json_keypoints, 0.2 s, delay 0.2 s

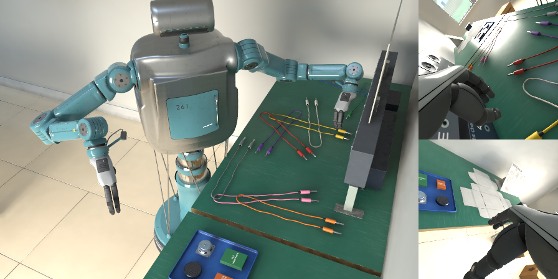R 439 -342 235, 0 0 -100, 100 0 0, 96, tips 15 -12 123, 21 106 124, 4 106 125. L 203 612 114, 10 1 -99, -67 74 -6, 24, tips 15 -28 124, 21 -66 126, 4 -67 125. Base. Camera 1348 -268 1114, -76 20 -62, 29 96 -4
{"right": {"points": [438.8, -341.5, 354.9, 380.9, -341.7, 234.9, 496.9, -342.0, 235.0], "thumb": [15.0, -12.0, 123.1], "index": [21.2, 105.6, 124.2], "middle": [4.1, 106.3, 125.3]}, "left": {"points": [191.1, 610.0, 233.6, 188.7, 627.9, 113.0, 217.8, 595.5, 115.5], "thumb": [14.9, -27.7, 124.5], "index": [21.1, -65.9, 125.6], "middle": [4.2, -66.8, 125.2]}, "base": [0.0, 0.0, 0.000]}

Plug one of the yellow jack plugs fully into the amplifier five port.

{"right": {"points": [439.0, -341.1, 354.8, 381.0, -341.7, 234.8, 497.0, -341.8, 234.9]}, "left": {"points": [158.2, 656.6, 186.9, 153.1, 674.1, 66.3, 182.6, 642.0, 68.3], "thumb": [14.9, -27.4, 124.5], "index": [21.0, -65.9, 124.9], "middle": [4.3, -66.8, 125.1]}}
